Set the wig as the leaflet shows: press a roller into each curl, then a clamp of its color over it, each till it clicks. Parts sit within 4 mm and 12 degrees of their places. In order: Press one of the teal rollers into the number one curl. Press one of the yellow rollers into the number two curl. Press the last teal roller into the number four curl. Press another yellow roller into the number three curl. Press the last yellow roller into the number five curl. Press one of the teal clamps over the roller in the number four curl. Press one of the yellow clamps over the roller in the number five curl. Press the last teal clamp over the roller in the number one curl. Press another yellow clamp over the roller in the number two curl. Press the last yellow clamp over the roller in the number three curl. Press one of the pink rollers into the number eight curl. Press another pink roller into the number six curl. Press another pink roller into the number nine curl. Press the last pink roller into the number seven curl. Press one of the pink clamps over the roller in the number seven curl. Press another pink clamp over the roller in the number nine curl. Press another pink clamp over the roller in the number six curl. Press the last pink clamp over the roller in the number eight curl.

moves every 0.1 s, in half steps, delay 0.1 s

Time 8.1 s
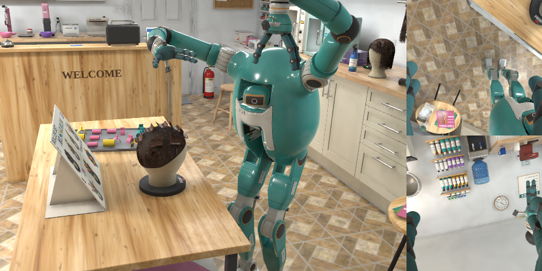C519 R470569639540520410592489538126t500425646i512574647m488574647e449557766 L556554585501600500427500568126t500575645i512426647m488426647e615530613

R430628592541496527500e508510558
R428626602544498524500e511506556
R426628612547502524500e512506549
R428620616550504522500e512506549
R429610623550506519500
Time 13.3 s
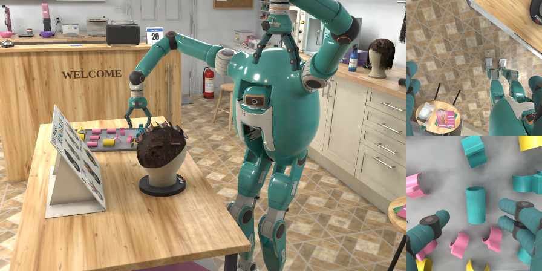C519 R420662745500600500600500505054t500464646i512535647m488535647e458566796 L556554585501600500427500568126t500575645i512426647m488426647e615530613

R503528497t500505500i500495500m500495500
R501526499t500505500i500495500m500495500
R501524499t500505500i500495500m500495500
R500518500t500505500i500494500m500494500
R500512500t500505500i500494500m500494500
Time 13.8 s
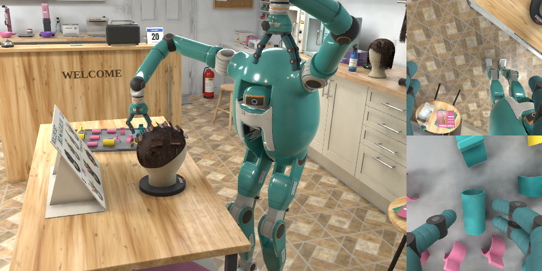C519 R420669744500600501600500505040t500471646i512528647m488528647e456568793 L556554585501600500427500568126t500575645i512426647m488426647e615530613

Rt500505500i500494500m500494500
Rt500505500i500494500m500494500
R500502500t500505500i500494500m500494500
Rt500505500i500494500m500494500
R500498500t500506498i500495498m500495498
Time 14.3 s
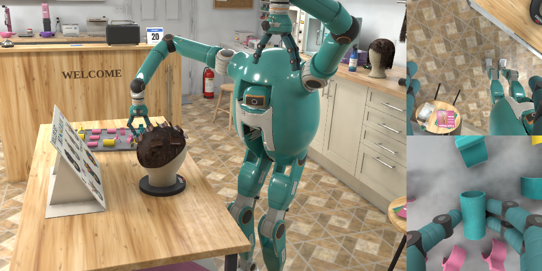C519 R420670744500600500600500505026t500478646i512520647m488520647e455568793 L556554585501600500427500568126t500575645i512426647m488426647e615530613

R500484500t500518493i500486495m500486495
R499466499t500529485i500478490m500478490
R502444496t500532483i500475489m500475489
R506430489499500501500
R518430467497500503500i500474489m500474489
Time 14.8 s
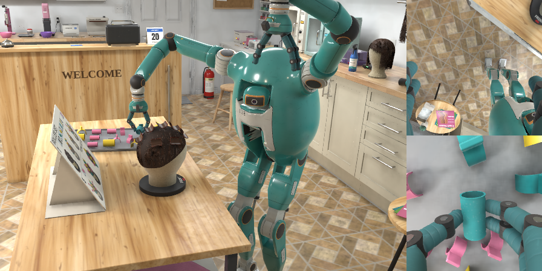C519 R421661743499600500600501505022t500480645i512519647m488519647e458565797 L556554585501600500427500568126t500575645i512426647m488426647e615530613

R534438439497498506500
R546452423497498508500
R550462413497498511500e487490471
R552468411497498511500
R553468410494496511500
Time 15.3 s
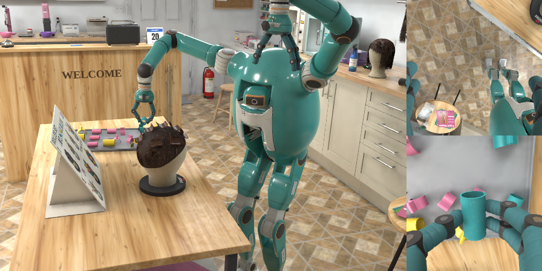C519 R431647725492600497599509507022t500480645i512519647m488519647e456562792 L556554585501600500427500568126t500575645i512426647m488426647e615530613

R556472413495496510500
R556472410495496513500
R557474412495496513500e476492427
R560474412495494513500e479486416
R559474413497494514500e481492409
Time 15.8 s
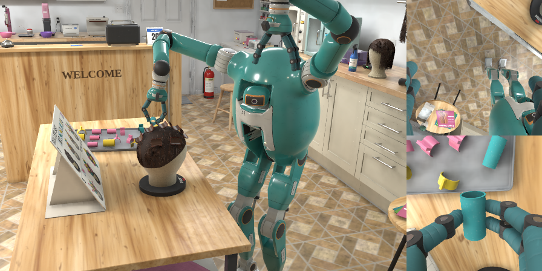C519 R446639701481598492598520510022t500480645i512519647m488519647e450560774 L556554585501600500427501568126t500575645i512426647m488426647e615530613

R559476413497494514500e485494402
R560474412495494515500
R563476415495494518500
R563478415495494518500
R561476413496494520500e523486378
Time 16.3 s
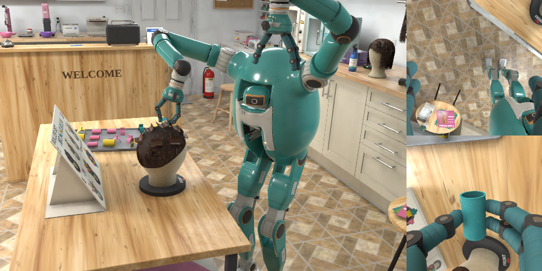C519 R463633678467593488593535514022t500480645i512519647m488519647e449559745 L556554585501600500427500568126t500575645i512426647m488426647e615530613

R563476415496494522500e535480378
R564476416495494524500e547480380
R564476416495494524500
R564474416496494525500
R564474416496494528500
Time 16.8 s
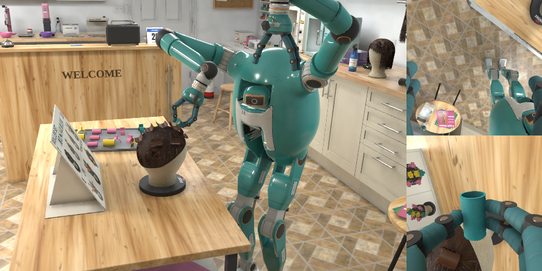C519 R479626655449584483582554517022t500480645i512519647m488519647e462555713 L556554585501600500427500568126t500575645i512426647m488426647e615530613

R564472416495494530500
R563472418495494530500
R558474422497496530500e599492422
R544480427496496528500
R528488436496496522500
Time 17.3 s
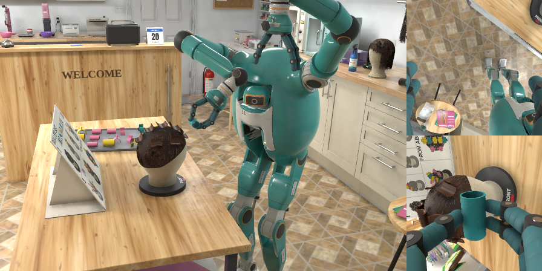C519 R495618632429567478564574518022t500480645i512519647m488519647e487553690 L556554585501600500427501568126t500575645i512426647m488426647e615530613

R506504456498498515500
R490512474498498510500
R489510488
hold
R500500500
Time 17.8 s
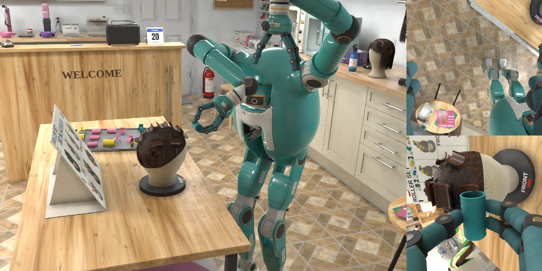C519 R496619624423559476556581518022t500480645i512519647m488519647e493556686 L555554585501600500427500568126t500575645i512426647m488426647e615530613

Rt500530485i500474488m500474488
R497502500
R486506497503500500500
R472510493504498502500
R465514492504498502500
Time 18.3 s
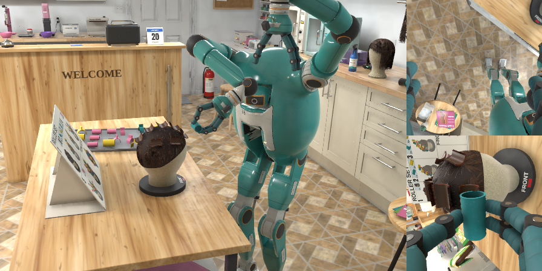C519 R494620623423559476556581519022t500480645i512519646m488519646e491557686 L556554585501600500427500568126t500575645i512426647m488426647e615530613

R462518491504498502500
R469516493501500499500
R480512494499502499500
R485510495496502498500
R486512497494502500500
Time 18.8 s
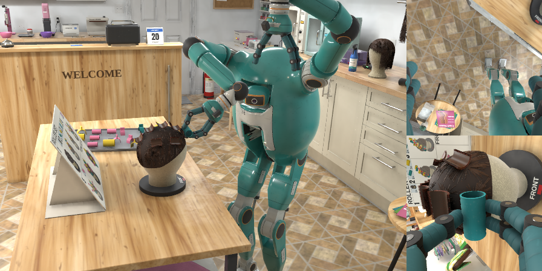C519 R486624621423559477555581520022t500480645i512519646m488519646e488559687 L556554585501600500427500568126t500575645i512426647m488426647e615530613

R486512497496502498500
R482514495
R482514495
hold
hold
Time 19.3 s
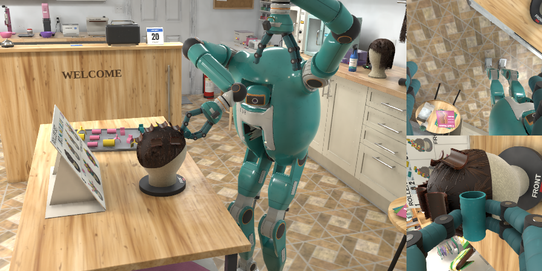C519 R485624621423559476556581518021t500480645i512518646m488518646e488560687 L556554585501600500427500568126t500575645i512426647m488426647e615530613

hold
R490506498
R497502500
R501498501
R504496502
R504496502
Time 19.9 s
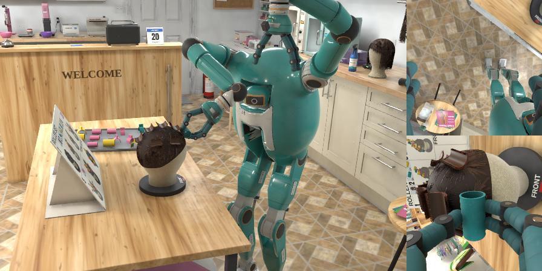C519 R486624621423559477557581518022t500480645i512518646m488518646e488560687 L555554584501600500427500568126t500575645i512426647m488426647e615530613

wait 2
R501498501t500524489i500481492m500481492
R500500500t500508497i500493498m500493498
Rt500499500i500501500m500501500
Rt500498500i500502500m500502500
Rt500497500i500503500m500503500
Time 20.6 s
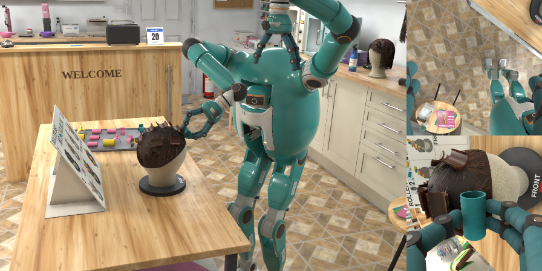C519 R486624621423559477556581518026t500478645i512521647m488521647e488560687 L556554585501600500427500568126t500575645i512426647m488426647e615530613

R503498503t500496500i500503500m500503500
R513490505t500487500i500512500m500512500
R525480509t500484500i500517500m500517500
R533466518503498500500
R529456531509496498500
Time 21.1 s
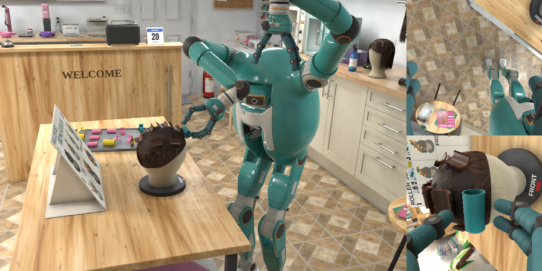C519 R491619623423559476556581519057t500462645i512536647m488536647e489556688 L556554585501600500427500568126t500575645i512426647m488426647e615530613

R487458545517490492500
R444466554525484488500t500499501
R420476561527480486500m500501500e418464582
R417484560527480486500e423470588
R417488560527480486500
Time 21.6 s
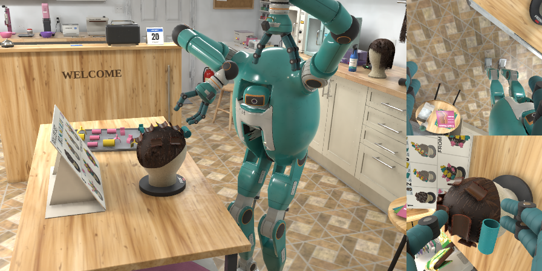C519 R478611638433571479559568543063t500460646i512539647m488539647e473547705 L555554585501600500427500568126t500575645i512426647m488426647e615530613

R417488558527478486500
R417496560527478486500
R415500562527478486500
R417504560526476484500
R417508560523476484500
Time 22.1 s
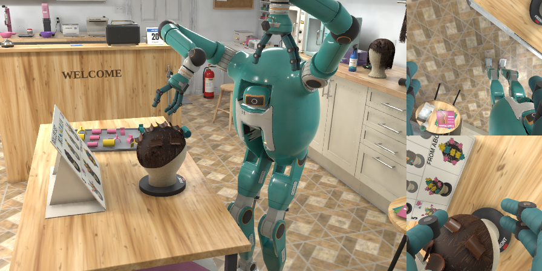C519 R456610654448584485554546570063t500460646i512539647m488539647e457547730 L555554585501600500427500568126t500575645i512426647m488426647e615530613

R417516563523476484500
R418520565523474484500e477514576
R418526565522474482500e482516569
R420530563519474482500e485520563
R421538565518472484500
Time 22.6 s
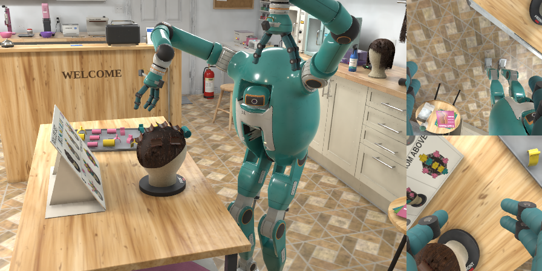C519 R434617672465593492541523588063t500460646i512539647m488539647e451552750 L556554585501600500427500568126t500575645i512426647m488426647e615530613

R422538563515472484500
R425548564515474484500
R425550564513474482500
R428554564512472483500
R433556560508472485500
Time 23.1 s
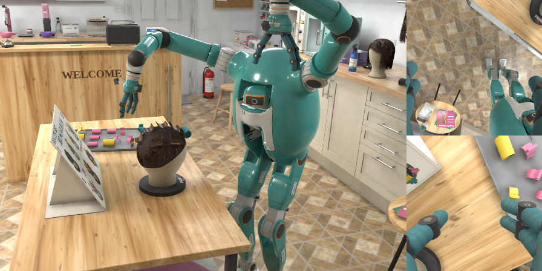C519 R414629689481598497519506598063t500460646i512539647m488539647e448560760 L556554585501600500427500568126t500575645i512426647m488426647e615530613

R435560560508474485500
R435564560508474485500
R440568556506474486500e493536495
R443568553503476486500e493536487
R454562545502480490500
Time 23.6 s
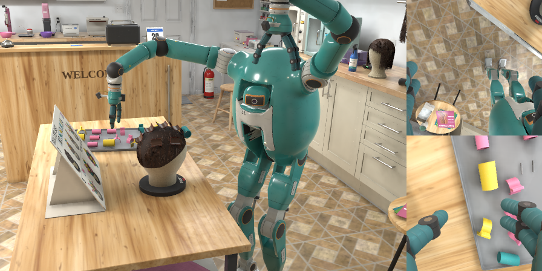C519 R397647705496600500496500600063t500460646i512539647m488539647e446570760 L556554585501600500427500568126t500575645i512426647m488426647e615530613

R466554534502484493500
R478544523502490496500
R487532512500494497500
R494518505
hold
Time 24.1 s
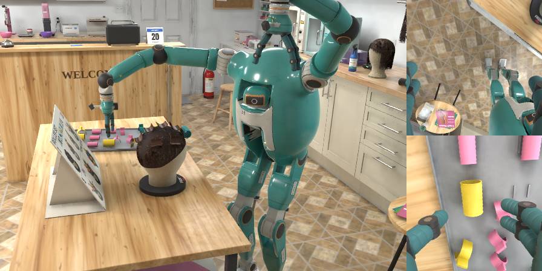C519 R391658710500600500487500599063t500460646i512539647m488539647e445578757 L556554585501600500427500568126t500575645i512426647m488426647e615530613

R500500500
hold
R499502499t500504500i500496500m500496500
R497512497t500505500i500495500m500495500
R496524496t500505500i500495500m500495500
R496534496t500505500i500495500m500495500
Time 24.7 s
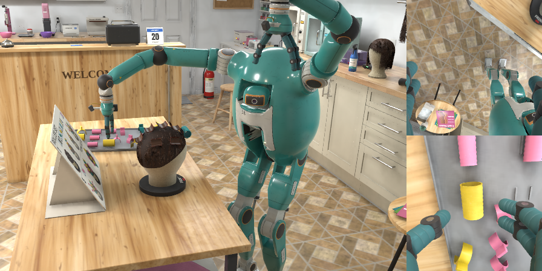C519 R391660710500600500487500599054t500464646i512535647m488535647e445579756 L556554585501600500427500568126t500575645i512426647m488426647e615530613

R497536497t500505500i500495500m500495500
R500532497t500506500i500495500m500495500
R499526499t500506500i500495500m500495500
R500522500t500506500i500495500m500495500
R500516500t500506500i500495500m500495500
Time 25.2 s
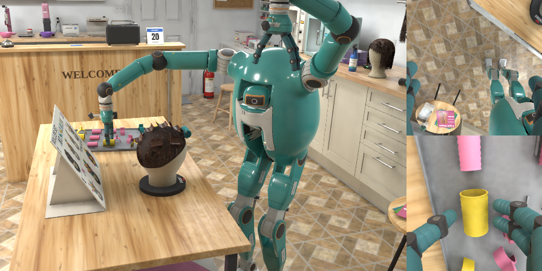C519 R390668709500600500487500599039t500472646i512528647m488528647e445584753 L556554585501600500427500568126t500575645i512426647m488426647e615530613

R500508500t500506500i500495500m500495500
Rt500506500i500495500m500495500
Rt500506500i500495500m500495500
Rt500507498i500496499m500496499
R500498500t500519492i500487495m500487495
R500484500t500529485i500478491m500478491
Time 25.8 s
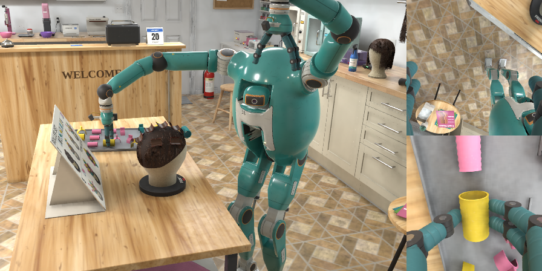C519 R390669709500600500487500599029t500478646i512524647m488524647e445585753 L556554585501600500427500568126t500575645i512426647m488426647e615530613

R501464499t500532483i500474490m500474490
R502442496i500474490m500474490
R507428490497504500500
R524430467497512500500
R543438444497522503500
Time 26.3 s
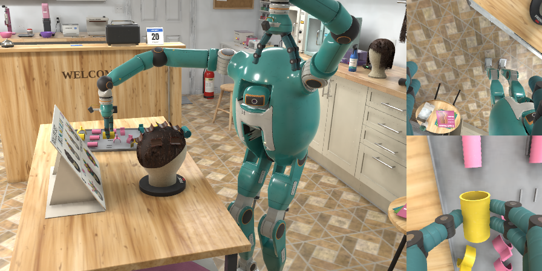C519 R392656707499600499490501599027t500480645i512523646m488524646e445576756 L556554585501600500427500568126t500575645i512426647m488426647e615530613

R558448427497528503500
R562454423494532503500e505462485
R565456420496534504500
R565452423496534504500
R567450428496534504500
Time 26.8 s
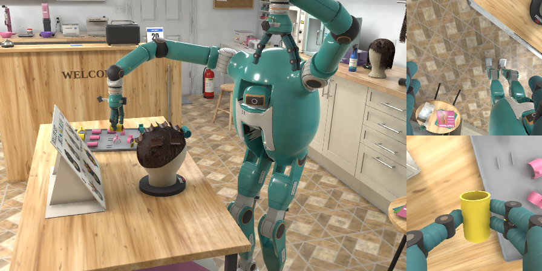C519 R408642687496600496517505598027t500480645i512523646m488524646e446567752 L556554585501600500427500568126t500575645i512426647m488426647e615530613

R566448430497536506500
R566446430495536507500
R568446432495534507500
R569446433497534508500
R570444435495534510500e522458450
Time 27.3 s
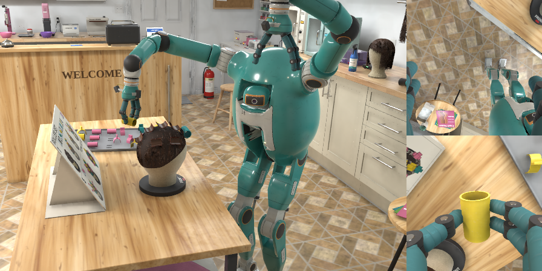C519 R426628669489599495547510588027t500480645i512523646m488524646e450558742 L556554585501600500427500568126t500575645i512426647m488426647e615530613

R570444435494534511500
R573446435494534511500
R575448436491534511500
R576450435491534511500
R576456435490532512500
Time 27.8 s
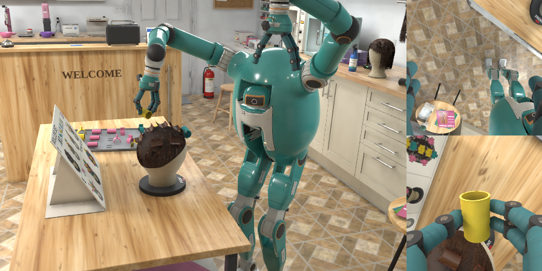C519 R446613651477597494571521568027t500480645i512523646m488524646e458548727 L556554585501600500427500568126t500575645i512426647m488426647e615530613

R578458434488532514500
R580464434487530512500e558468433
R582468432487528512500
R582476432484526512500
R579486432483524511500
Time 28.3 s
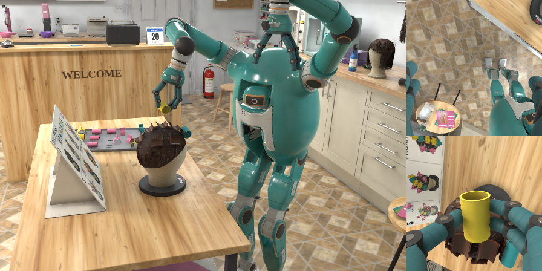C519 R467603633464593492583536543027t500480645i512523646m488524646e474541708 L556554585501600500427500568126t500575645i512426647m488426647e615530613

R566498439484520509500
R549510450487516507500
R523522466491510505500
R504526480494504503500
R498520491
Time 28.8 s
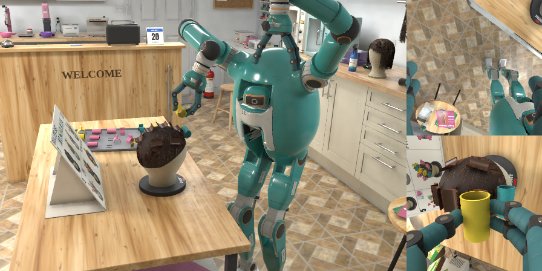C519 R480605620456589488586545525027t500480645i512523646m488524646e484544697 L556554585501600500427500568126t500575645i512426647m488426647e615530613

hold
R500500500
hold
R500502500
R494508500500496500500t500530485i500473489
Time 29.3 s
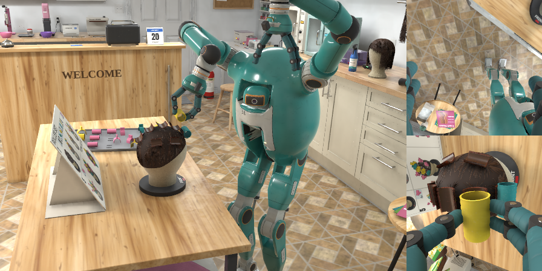C519 R480606619456589487586545525027t500480645i512523646m488524646e484544697 L556554585501600500427500568126t500575645i512426647m488426647e615530613

R490516498503494500500
R489522497503492500500
R489524497503492500500
R489522497500496500500
R490520498497502500500
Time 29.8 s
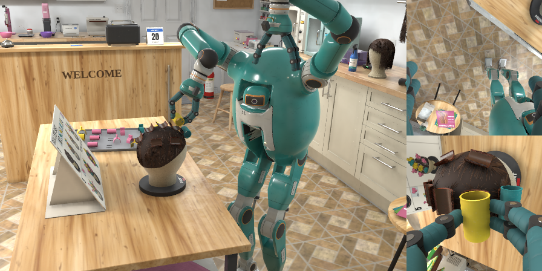C519 R477611618457589486584545531027t500480645i512523646m488524646e481547697 L556554585501600500427500568126t500575645i512426647m488426647e615530613

R492518497497506500500
R493516498497506500500
R493516498
R492520497
R492520497501500499500
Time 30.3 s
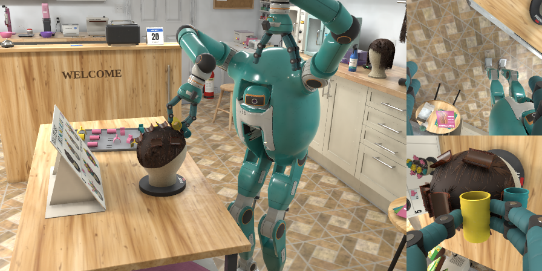C519 R476614618457589485585546526026t500480645i512523646m488523646e481549696 L556554585501600500427500568126t500575645i512426647m488426647e615530613

Rt500531484i500475491m500475491
hold
hold
R496510498
R500502500
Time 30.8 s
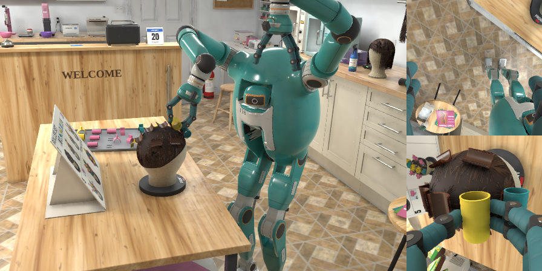C519 R476614618457589485585545526026t500480645i512523646m488523646e481549696 L556554585501600500427500568126t500575645i512426647m488426647e615530613

R503498500
R504494502
R504494502
hold
hold
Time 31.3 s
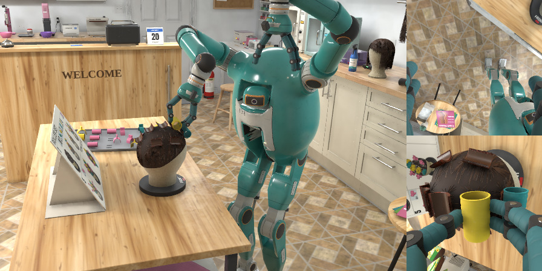C519 R476614618457589486585545526027t500480645i512524646m488523646e481548697 L555554584501600500427500568126t500575645i512426647m488426647e615530613

hold
R503498500t500524489i500480493m500480493
R501500501t500508497i500493498m500493498
Rt500499500i500501500m500501500
Rt500498500i500502500m500502500
Rt500498500i500503500m500503500
R503496500t500497500i500504500m500504500
R507484502t500486500i500511500m500511500
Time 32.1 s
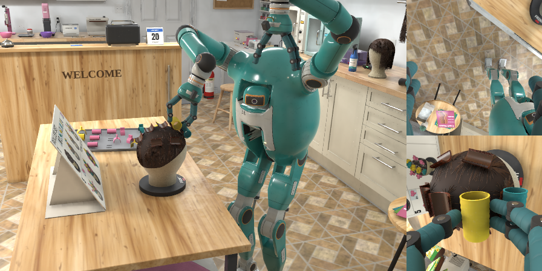C519 R476613618457589486585545526034t500476645i512527647m488527646e481548697 L556554585501600500427500568126t500575645i512426647m488426647e615530613

R514470506t500486500
R519458521499502499500
R518456538499506496500
R500486565500510492500
R481524586499512487500e446482566
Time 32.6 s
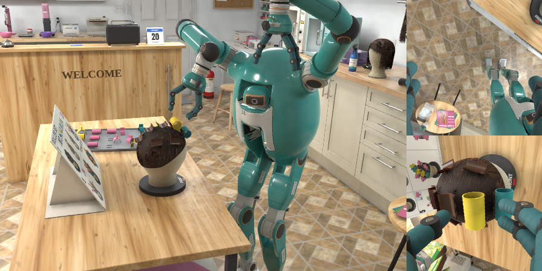C519 R480605627459590487587543523057t500462645i512537647m488536646e478541704 L556554585501600500427500568126t500575645i512426647m488426647e615530613

R468544595498514486500
R466546596499514484500
R468548595501514486500
R469548594501514486500
R468548595501516486500
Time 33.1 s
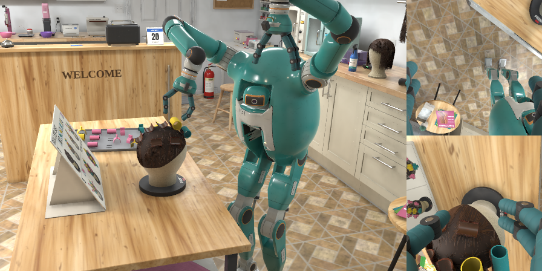C519 R471617652470595490594531511058t500462645i512537647m488537646e462542725 L556554585501600500427500568126t500575645i512426647m488426647e615530613

R466550596501516486500
R468548595501514486500
R468548595502514487500e473516585
R468548595502516487500
R468546592502516487500
